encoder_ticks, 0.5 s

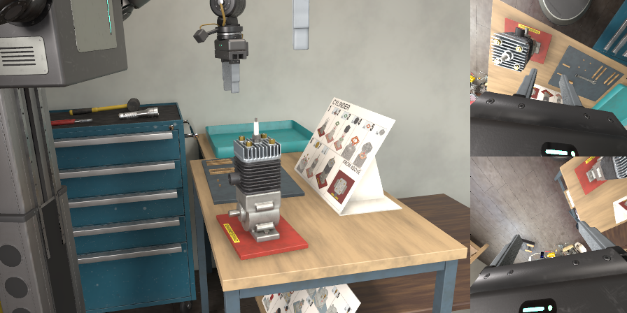R joints 128 25 -129 83 -74 36 141, 585 -294 497, 0 0 -100, 0 100 0, 110. L joints 123 14 -126 125 -51 13 -137, 420 135 371, 0 0 -100, -46 89 0, 45. Torso joints 916. Base. Camera 567 -980 518, -12 95 -29, 99 12 -4
3502,2334,581,2992,1206,2457,3653,110,3452,2211,618,3475,1468,2191,487,45,916,0,0,2048

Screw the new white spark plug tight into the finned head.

done
